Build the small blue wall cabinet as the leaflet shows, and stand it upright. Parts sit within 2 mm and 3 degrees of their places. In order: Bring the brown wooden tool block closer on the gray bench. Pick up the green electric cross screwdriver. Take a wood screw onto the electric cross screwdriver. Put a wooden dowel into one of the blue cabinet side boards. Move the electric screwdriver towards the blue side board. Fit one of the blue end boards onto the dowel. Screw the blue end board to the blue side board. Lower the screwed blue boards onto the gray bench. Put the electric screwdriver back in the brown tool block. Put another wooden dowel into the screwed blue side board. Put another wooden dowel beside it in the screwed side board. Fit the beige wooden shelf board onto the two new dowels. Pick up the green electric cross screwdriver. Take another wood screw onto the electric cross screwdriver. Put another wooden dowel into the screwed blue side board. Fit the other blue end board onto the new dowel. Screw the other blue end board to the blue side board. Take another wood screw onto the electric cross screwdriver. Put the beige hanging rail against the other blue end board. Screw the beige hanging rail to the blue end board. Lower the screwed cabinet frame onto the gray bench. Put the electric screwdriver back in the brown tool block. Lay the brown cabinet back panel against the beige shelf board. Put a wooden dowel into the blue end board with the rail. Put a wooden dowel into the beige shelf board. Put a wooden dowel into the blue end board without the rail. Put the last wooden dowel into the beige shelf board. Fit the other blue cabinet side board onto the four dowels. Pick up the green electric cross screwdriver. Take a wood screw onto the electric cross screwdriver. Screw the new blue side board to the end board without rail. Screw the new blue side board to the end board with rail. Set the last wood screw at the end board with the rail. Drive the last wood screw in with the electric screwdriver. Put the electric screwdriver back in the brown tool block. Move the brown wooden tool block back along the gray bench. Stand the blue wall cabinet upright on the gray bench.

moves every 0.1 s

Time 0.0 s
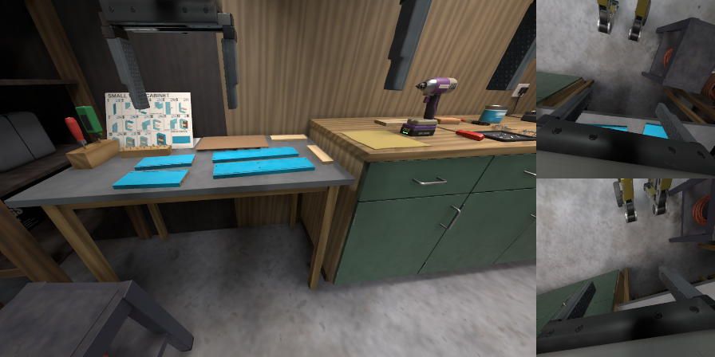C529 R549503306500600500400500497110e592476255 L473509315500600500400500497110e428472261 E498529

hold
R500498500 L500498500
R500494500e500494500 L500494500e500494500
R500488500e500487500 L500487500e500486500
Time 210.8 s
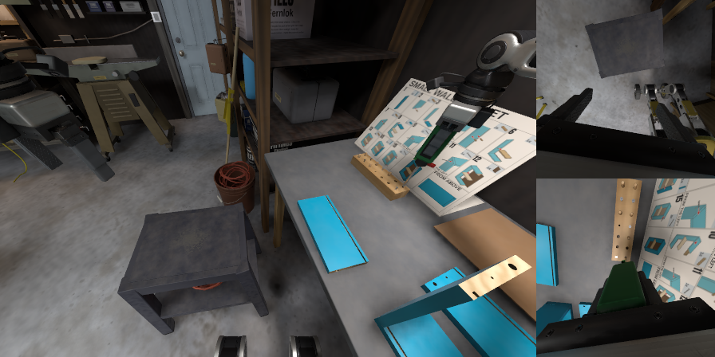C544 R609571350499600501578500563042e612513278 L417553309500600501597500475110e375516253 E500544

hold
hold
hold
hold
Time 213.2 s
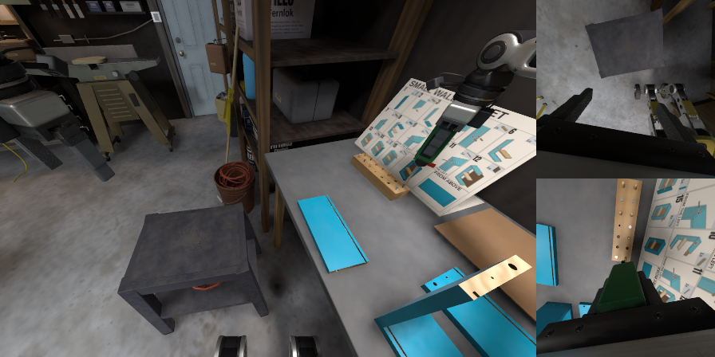C544 R609571351499600501578500563042e612513278 L417553309500600501597500475110e375516253 E500544

hold
hold
hold
hold
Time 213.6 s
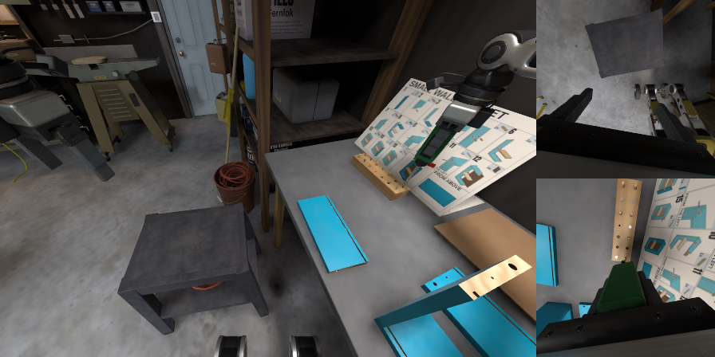C544 R609571351499600501578500563042e612513278 L417553309500600501597500475110e375516253 E500544

hold
hold
hold
hold
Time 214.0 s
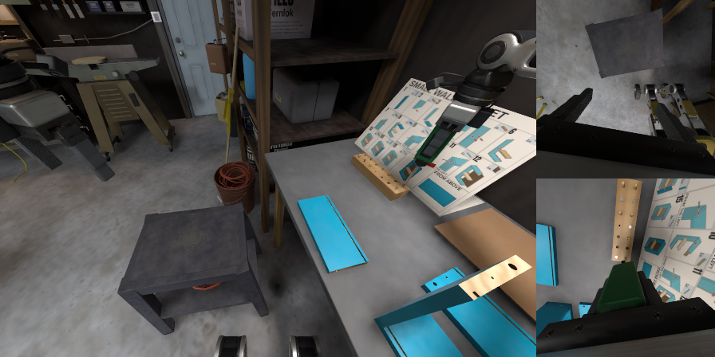C544 R609571351499600501578500563042e612513278 L417553309500600501597500475110e375516253 E500544

R501499499
R501493499
R500483500
R499474500
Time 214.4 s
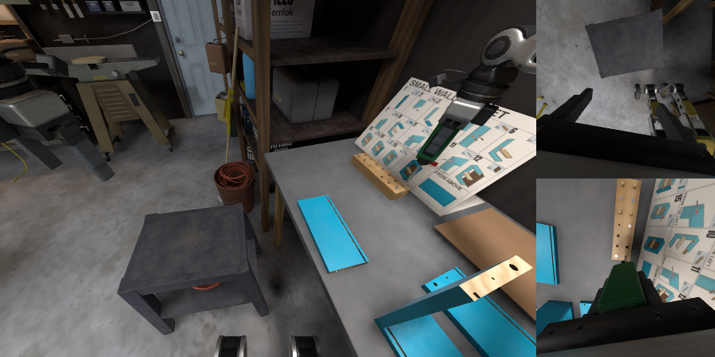C544 R609569350499600501578500562042e612512277 L417553309500600500597500475110e374516252 E500544

R499471500
R500471500e495488499
R498466498500499500500e494484498
R496458494500497500500
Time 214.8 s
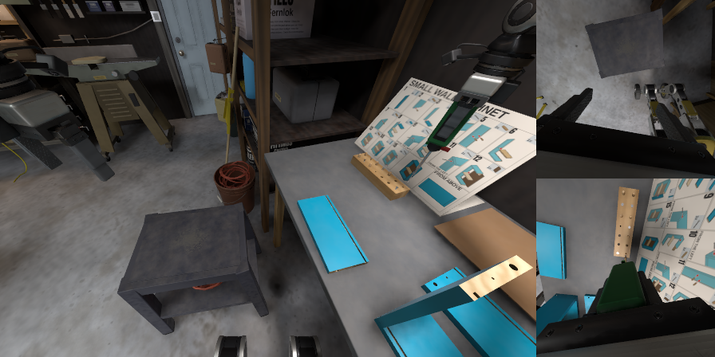C544 R609555350499600501578500563042e610507277 L417553309500600501597500475110e374516253 E500544

R493449490500496500500
R491444487500495500500
R489442483500494500500
R487442481500494499500e491476492
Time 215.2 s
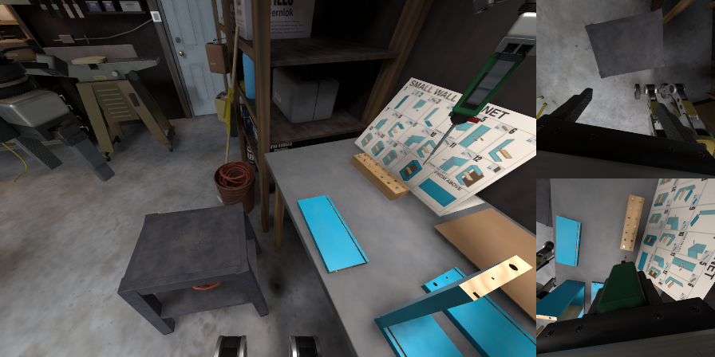C544 R606533344499600501573500568042e608499275 L417553309500600501597500475110e374516253 E500544

R485444478500493499500e490475491
R482447475499492500500e490476488
R479454469499490500500e493473480
R476462464500489500500e495471471
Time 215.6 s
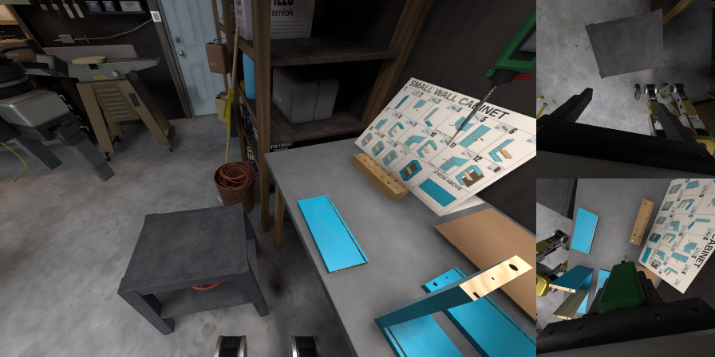C544 R598511333500600501564500577042e604488269 L417553309500600501597500475110e374516253 E500544

R473481459500488500500e506483466
R471502458499487500500e517499468
R475525463499488500500e525514474
R480539470499489501500e528527483
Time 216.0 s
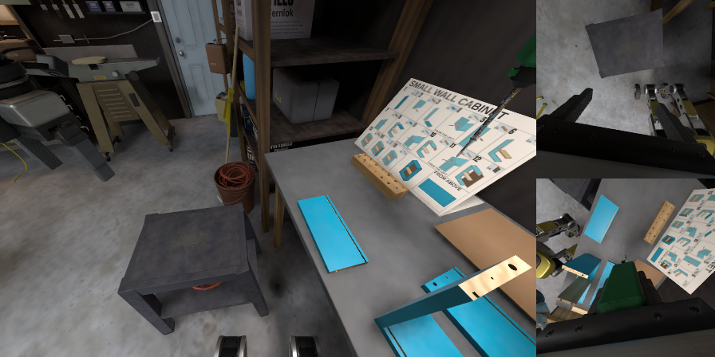C544 R587510317501600501549499587042e610486256 L417553309500600501597500475110e374516253 E500544

R486539479499492501500e523528491
R491530488499495501500e515520495
R495516495e507510497
R498506498
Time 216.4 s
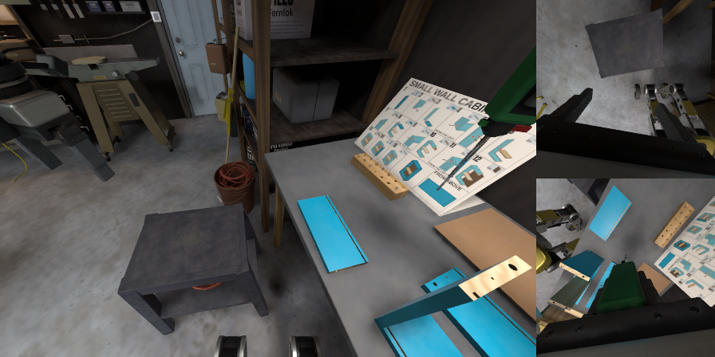C544 R583523310500600500542500591042e617495253 L417553309500600501597500475110e374516253 E500544

hold
hold
B500500499
B499500494
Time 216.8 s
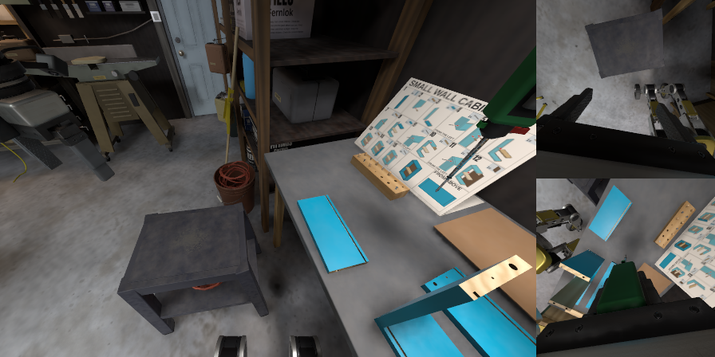C544 R583523310500600500542500591042e617495253 L417553309500600501597500475110e374516252 E500544

B497500484
B495500472
R501499499 L501500500 B494500461
B493500451
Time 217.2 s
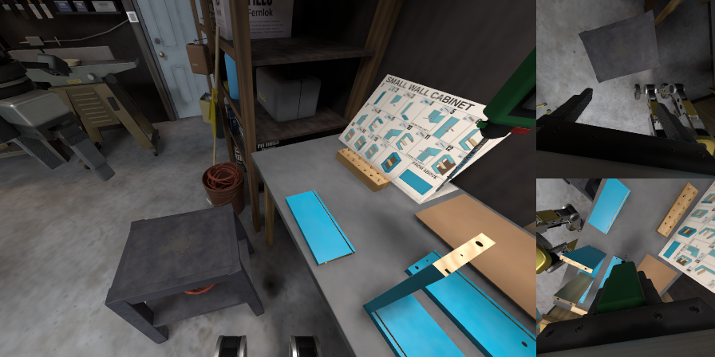C544 R583523310500600500542500591042e617495253 L417553309500600501597500475110e374516253 E500544

B491501442
B489501434
R500498498 B488501429
L501499500 B488501424
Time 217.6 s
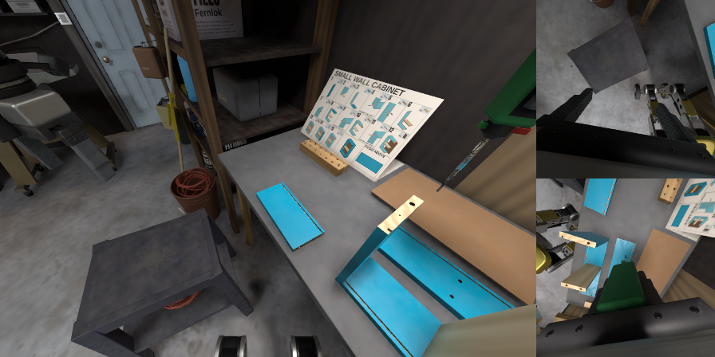C544 R583523310500600500542500591042e617495257 L417553309500600500597500475110e374516250 E500544

B488501422
R500499500 L500500500 B488501421
B488501422
B488501424
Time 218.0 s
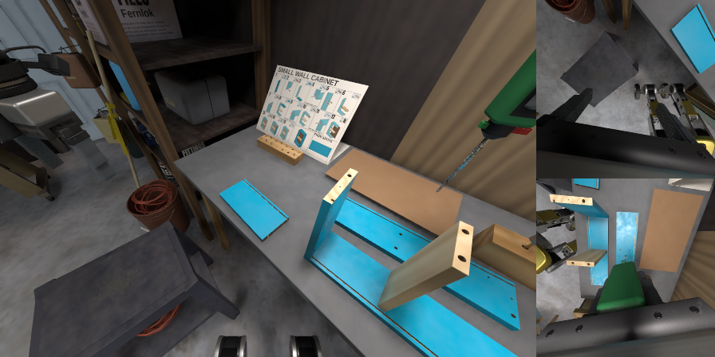C544 R583523310500600500542500591042e617495257 L417553309500600500597500475110e374516250 E500544

B489500429
B490500435
B491501443
B492501451
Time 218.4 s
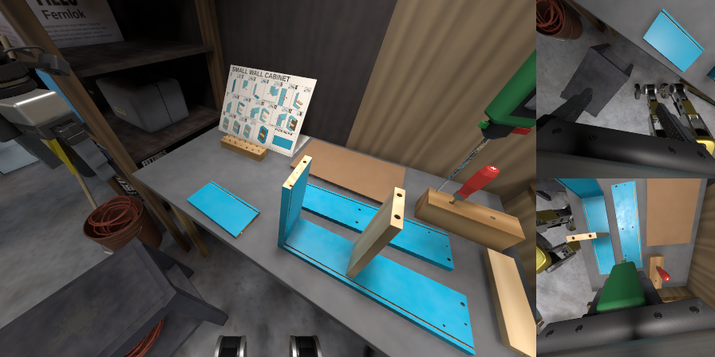C544 R583523310500600500542500591042e617495255 L417553309500600500597500475110e374516251 E500544

B494500461
R499499501 L499500500 B496500473
L499500500 B498500485
R498499501 L498500499 B500500492
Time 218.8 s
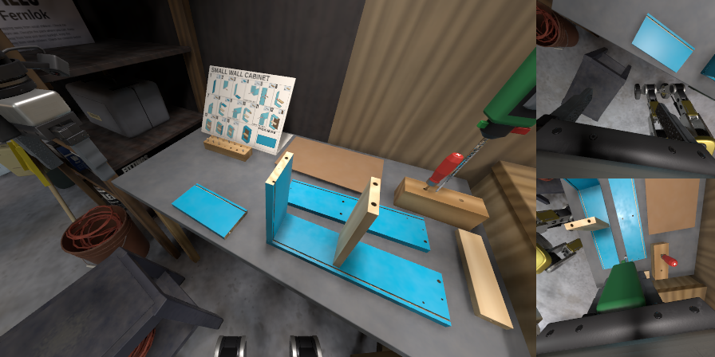C544 R583523310500600500542500591042e617495253 L417553309500600500597500475110e374516253 E500544

B504500487
L500500500 B509500473
B514499456
R501499500 L501501501 B519499443
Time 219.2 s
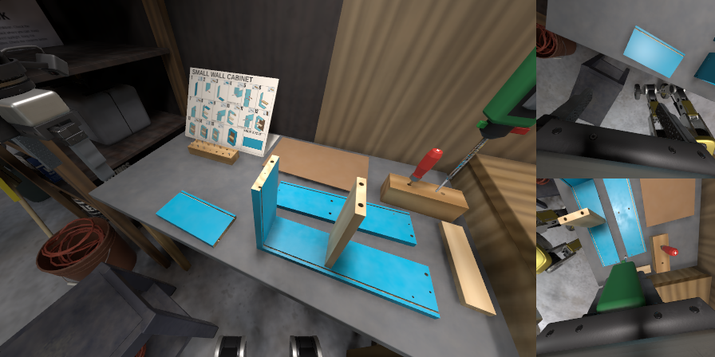C544 R583523310500600500542500591042e618495253 L417553309500600501597500475110e375516253 E500544

L501500501 B522499435
R501499500 L501500501 B523499431
B522498430
B521498434
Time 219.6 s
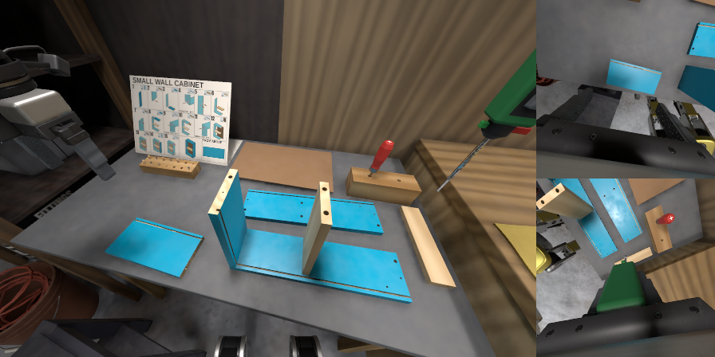C544 R583523310500600500542500591042e617495254 L417553309500600500597500475110e374516249 E500544

B519499443
B515500456
B509500471
R499498499 L499500498 B504500487
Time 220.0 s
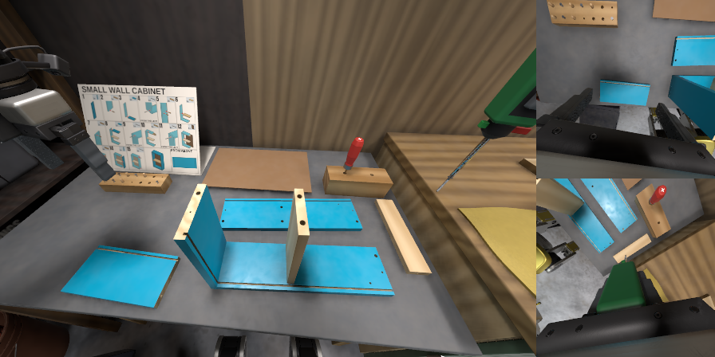C544 R583523310500600500542500591042e617495253 L417553309500600500597500475110e374516252 E500544

R498498500
R498499500 L498500499
hold
hold
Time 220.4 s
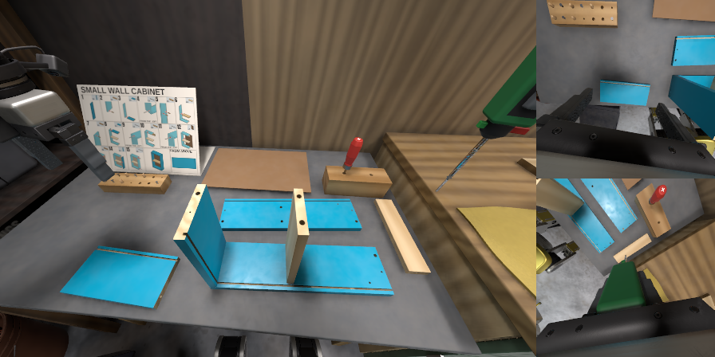C544 R583523310500600500542500591042e617495253 L417553309500600501597500475110e374516253 E500544

hold
hold
L493507507500494500500
L486514516500487500500
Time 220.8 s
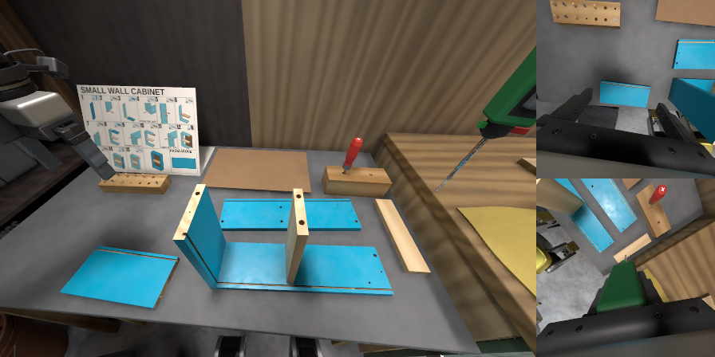C544 R583523310500600500542500591042e617495253 L415555311500600500598500480110e374516253 E500544

L478522527500480500500
L472528535500476500487
L468531538500474500500
L466532539500474500474
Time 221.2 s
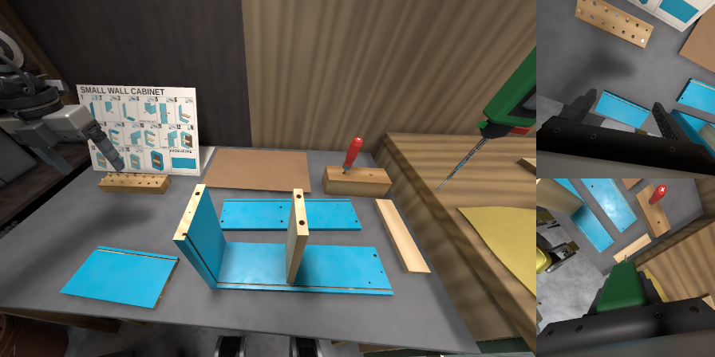C544 R583523310500600500542500591042e617495253 L403567325500600500599500516082e376518258 E500544

L466532539500475500500
L467533539501476500477
L468534538501476501500e514503528
L469536537501475501479e517506531
